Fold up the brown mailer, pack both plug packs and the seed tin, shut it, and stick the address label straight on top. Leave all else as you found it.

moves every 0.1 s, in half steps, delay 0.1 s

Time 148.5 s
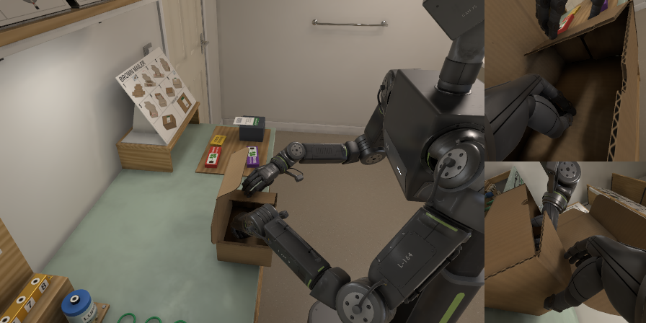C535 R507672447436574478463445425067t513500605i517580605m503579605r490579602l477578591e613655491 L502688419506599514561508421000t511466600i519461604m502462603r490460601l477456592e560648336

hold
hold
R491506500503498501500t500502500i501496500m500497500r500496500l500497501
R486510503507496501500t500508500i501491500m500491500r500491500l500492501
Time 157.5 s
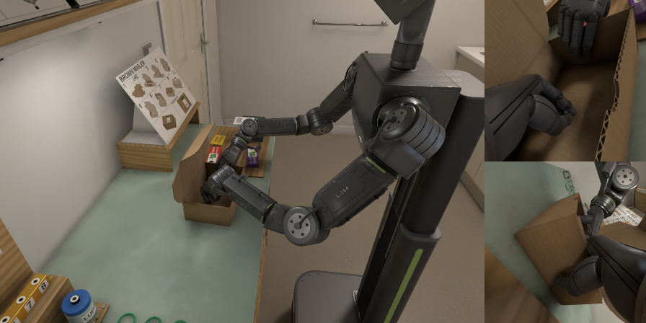C535 R480683491448584486484475405005t514530604i517547604m504548605r490550601l479552592e577648533 L475687462507599514560507420000t510465601i519460604m502459605r490458602l477456592e539643385

R500508500 L512498523
R502510499 L512498523502504499500
R502512499 L511500524502504499500
R501516497 L509506520
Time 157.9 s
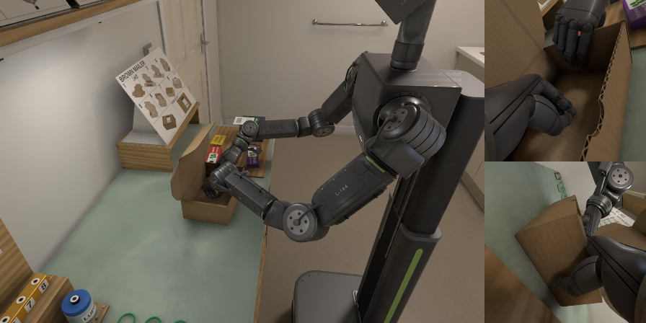C535 R480684491447583483483470406005t513530604i517546605m503548605r490550602l478553592e578649532 L477687466507599514558507419000t510465601i519460604m502459605r490458602l477456592e538643387

R501520497 L506512515500502500500
L505520509
Rt504526487i500488494m500492496r500498499l500499500 L502524504
Rt504526488 L501524502
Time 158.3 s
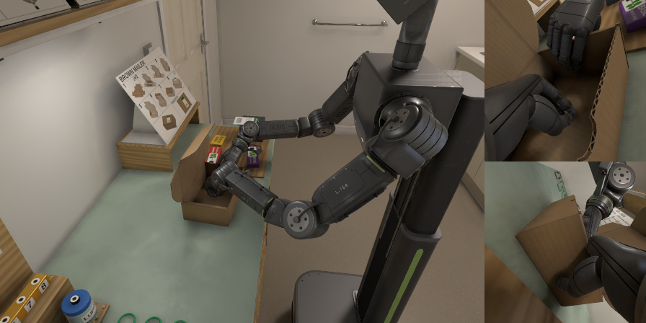C535 R480684491446583484483470406004t511530603i517546604m503548605r490551602l477554592e577649531 L478688468507599514558508419000t510465601i519460604m503461603r490459601l477456592e538643390

hold
Ri499489495 Lm499497503
hold
Lt499499499m499496503
R500518500t504520492i500492496m501494497r500498500
R500520500t501507498i500497499m500498499r500499500l500499500
Rt500499500i500501500m500501500r500501500l500501500
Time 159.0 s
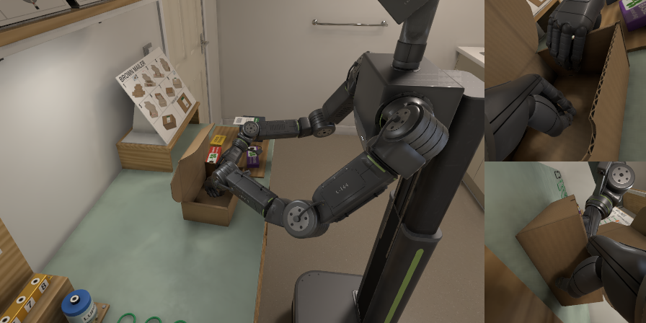C535 R480684491447583483482470406005t511530603i517546604m502548605r490551602l477555592e577649531 L478688468506599514557508419000t511466601i519461604m503462602r490460601l477456592e538643390

R500522500t500499500i500501500m500501500l500501500 Lt500499500m498495504
Rt501499500i500502500m500502500r500502500l500502500
Rt501499500i500502500m500503500r500503500l500503500 L504520498
Rt501495500i500506500m500507500r500506500l500506500
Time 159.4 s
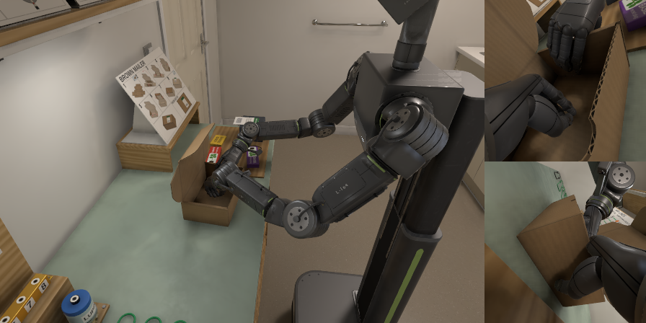C535 R480685491447583483482469407009t510527603i517548604m502550605r490552602l477556592e577649531 L478688468506599514557508419000t511466601i519461604m503462602r490460601l477456592e538643390

Rt502493501i500509501m500507500l500504500
Rt502493501i500510501m501505500r500503500l500501500 Lt500500499
R500516500502498504500t501498501i500508501
R500512500504498503500t501498500i500507500m501503500r500502500l500501500
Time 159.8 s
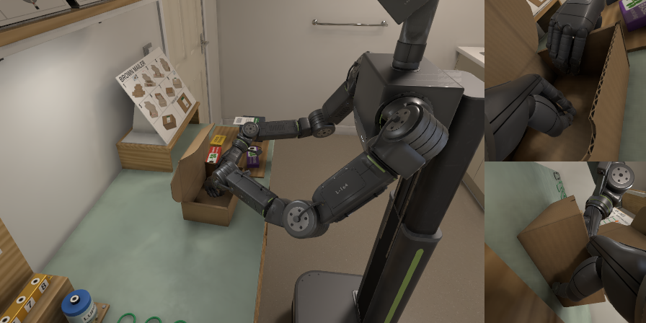C535 R480685491447583482483469407024t512521604i517557605m503557605r490558602l477561592e577649531 L478688468506599514557508418000t511466601i519461604m503462602r490460601l477456592e538643390

R500490496516502500500t500494500i500511500m500508500r500507500l500507500
R501460493529506498500t500489500i500515499m500512500r500511500l500510500
R502424492530506497500i500511499r500510500l500509499
R503402496521506497500i500502500 Lm498494504
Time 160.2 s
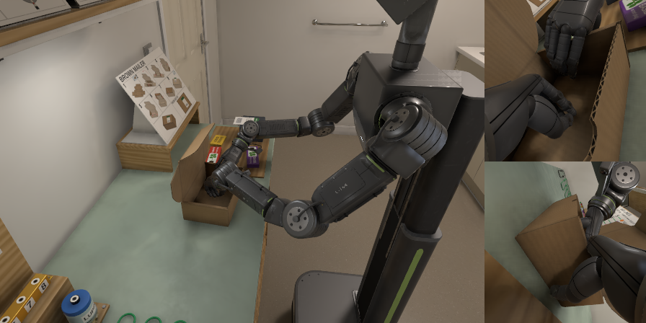C535 R480683490448585489481476405040t512515605i518570605m503564605r490564602l477567592e577648533 L477688468506599514557508418000t511467600i519462604m503463602r490461600l477456592e538643390

R503410510507508492500i500496501
R502428520496512484500l500501500
R499452528487516475500
R498470530482520471500
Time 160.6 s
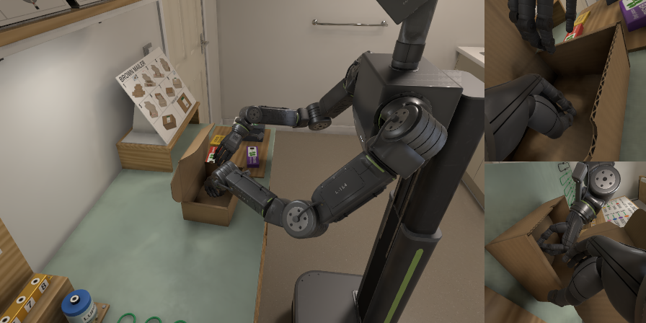C535 R481666492454589498474484405048t512509605i517570606m503570605r490570602l477572591e573643538 L478688468506599514557508418000t511467600i519461604m503463602r490461600l477456592e538643390

R499482532480522468500
R499484532481522465500
R499486532481522465500
R500488534481522465500e484476520
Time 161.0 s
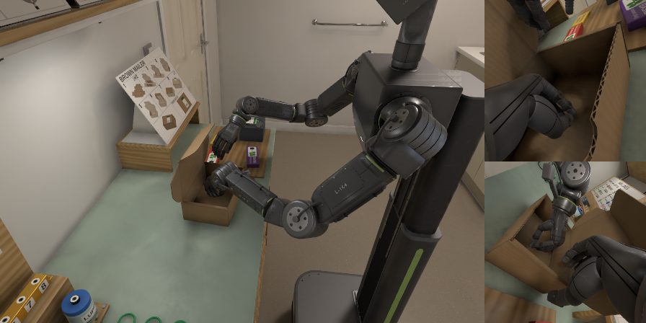C535 R481663497469595493460480410048t512509605i517570606m503570605r490570602l477572592e571641539 L478688468506599514557508419000t511467600i519461604m503463602r490461600l477456592e538643390

R500488534479522466500e486470528
R500488534479522466500e487462534
R499486535479522466500e488462532
R499488535480524468500e487462530
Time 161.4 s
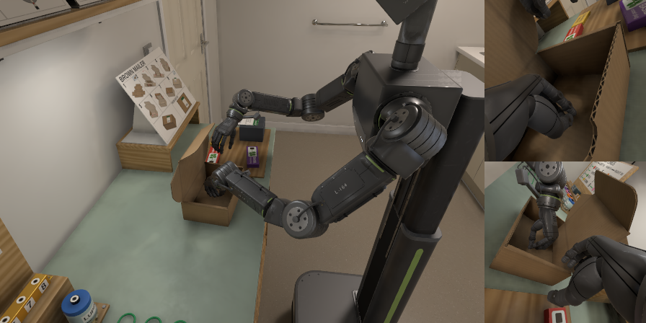C535 R482660504491598482443480421048t512509605i517570606m503570605r490570602l477572592e568635545 L478688468506599514557508419000t511467600i519461604m503463602r490461600l477456592e538643390

R492492527477526471500e490476519
R484496520476528477500
R478500514476530481500 Lm498493504
R475502513477532483500
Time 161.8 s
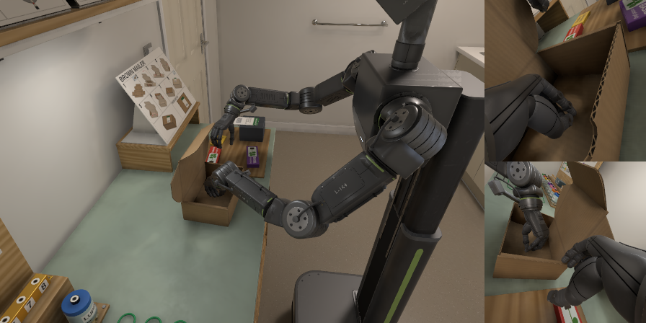C535 R481659508503595469428481434048t512509605i517570606m503570605r490570602l477572592e567632547 L478688468506599514557508419000t511467600i519461604m503463602r490461600l477456592e538643390

R477502512477532483500
R477502512475532484500
R477504512475532484500
R477504512475532484500
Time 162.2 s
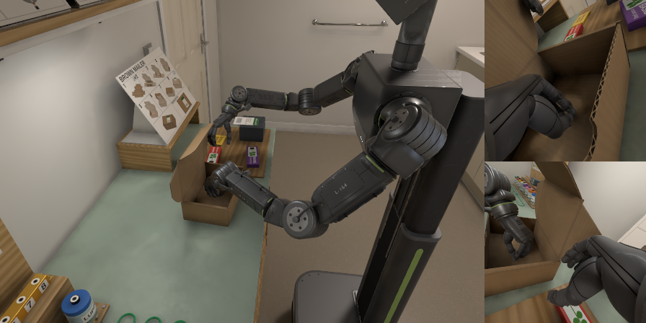C535 R477659510506589454414481452048t512509605i517570606m503570605r490570602l477572592e566633545 L478688468506599514557508419000t511467600i519461604m503462602r490460600l477456592e538643390

R478504514474532482500
R480504513474530482500
R480506513475530484500
R480506513477532483500
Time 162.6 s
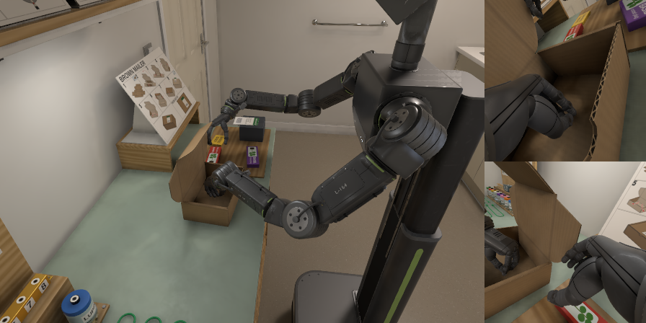C535 R473659512505580440405485472048t512509605i518570606m503569605r490570602l477572592e566634544 L478688468506599514557508419000t511467600i519461604m503462602r490460600l477456592e538643390

R482506512477532483500 Lt500500499m497493504
R482506512475532484500
R483508511475532484500
R485508510475532484500
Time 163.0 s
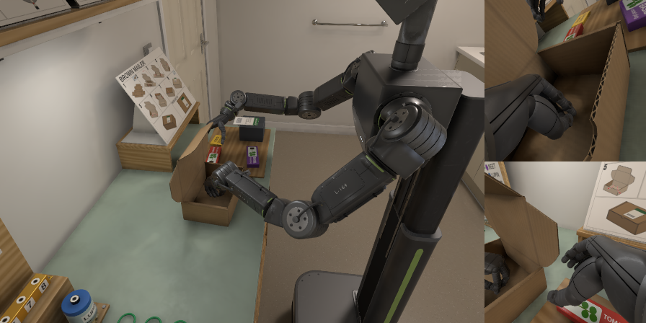C535 R470660514501571430401491490048t512509605i518570606m503569605r490570602l477572592e566635543 L478688468506599514557508419000t511467600i519461604m503462602r490460600l477456592e538643390

R485508510474532482500 Lt500499500
R483508511475530484500
R474508512474526494500 Lm498494504
R465508508473522505500
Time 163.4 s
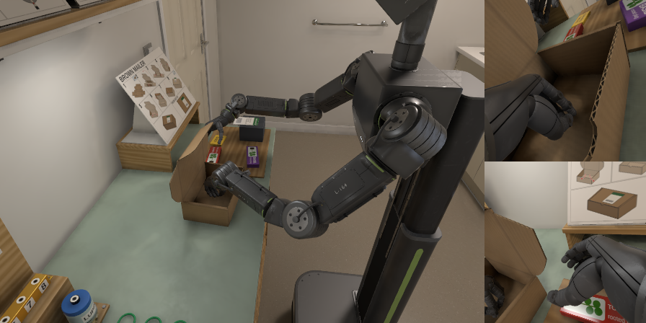C535 R466661516492558419401503512048t512509605i518570606m503569605r490570602l477572592e567637541 L478688468506599514557508419000t511467600i519461604m503462602r490460600l477456592e538643390

R458508507471520514500
R457508505472520515500
R458508502472520515500
R461506492474520514500
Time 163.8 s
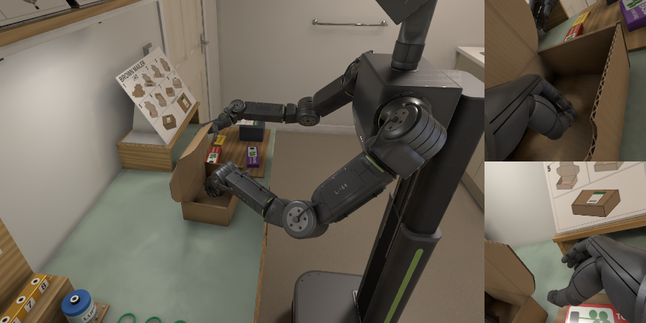C535 R460662517480544412402500522048t512509605i518570606m503570605r490570602l477572592e564639536 L478688468506599514557508419000t511467600i519461604m503463602r490461600l477456592e538643390

R463504461481514511500
R471504434
R501502436
R535502456
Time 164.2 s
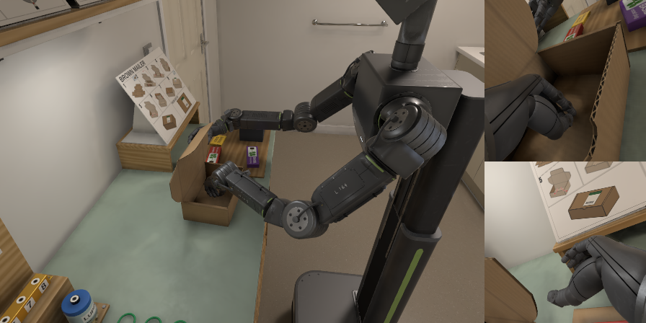C535 R453662510470531410405497531048t512509605i518570606m503570605r490570602l477572592e561643527 L478688468506599514557508419000t511467600i519461604m503463602r490461600l477456592e538643390

R555500468
R559500466e566526516
R552498453e558522510
R544498442t503497500
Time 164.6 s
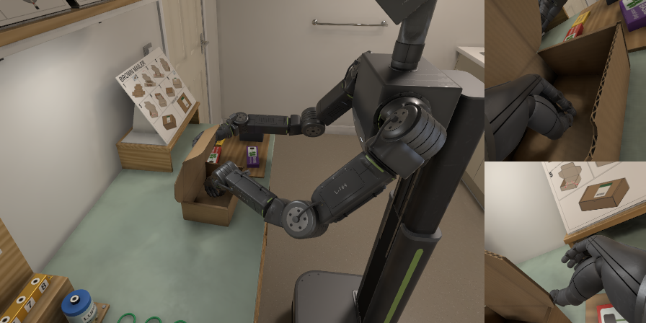C535 R461662504469531410405497531044t511513604i518570606m503570605r490570602l477572592e572648530 L478688468506599514557508419000t511467600i519462604m503463602r490461600l477456592e538643390

R528500435t503494500
R512500430t504492501
R489500431t504490501
R473500437
